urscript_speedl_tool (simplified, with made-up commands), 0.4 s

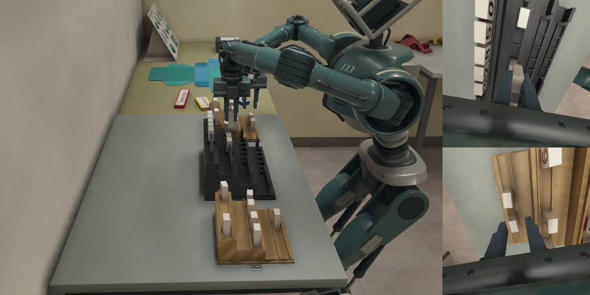R 120 656 1671, -1 100 -1, -99 -1 -13, 30. L 40 570 1350, 0 100 0, 100 0 4, 15. Base. Camera 758, 1 45 89, 100 -2 0

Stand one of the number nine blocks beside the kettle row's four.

right: speedl(in_tool([-0.046, -0.016, 0.025, 0.00, 0.00, 0.00]), a=5)
right: rq_move(185)
left: speedl(in_tool([0.036, -0.010, 0.020, 0.00, 0.00, 0.00]), a=5)
left: rq_move(255)
set_base([0.000, 0.000, 0.000])
